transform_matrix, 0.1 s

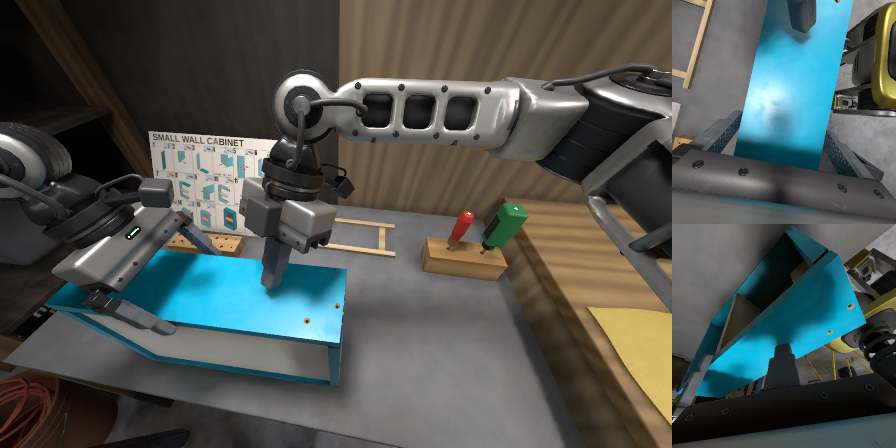R 289 86 280, -38 28 -88, -60 -80 1, 0. L 294 210 251, -5 -38 -92, -99 12 0, 110. Base. Head 0 44. Camera 122 0 541, 72 0 -70, 0 -100 0
right matrix: 0.704 -0.602 -0.376 0.289 -0.535 -0.799 0.275 0.086 -0.466 0.007 -0.885 0.280; gripper: 0.000
left matrix: -0.110 -0.993 -0.049 0.294 -0.918 0.120 -0.378 0.210 0.381 0.004 -0.924 0.251; gripper: 0.110
base: 0.000 0.000 0.000
head: 0.000 0.770

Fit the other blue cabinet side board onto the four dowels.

right matrix: 0.705 -0.602 -0.375 0.289 -0.535 -0.798 0.276 0.086 -0.466 0.006 -0.885 0.280
left matrix: -0.109 -0.993 -0.048 0.294 -0.918 0.119 -0.379 0.211 0.382 0.003 -0.924 0.265
